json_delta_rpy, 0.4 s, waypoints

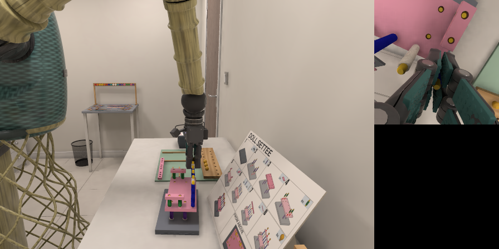R 643 -253 138, 0 0 -100, 11 99 0, 3. Base. Camera 412 -1042 493, 25 94 -25, 97 -25 0

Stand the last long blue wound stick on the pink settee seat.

{"arm": {"position": {"x": 0.1, "y": -0.2, "z": 0.7}, "rotation": {"roll": 0.0, "pitch": -0.1, "yaw": -9.7}, "grip": 0.01}}
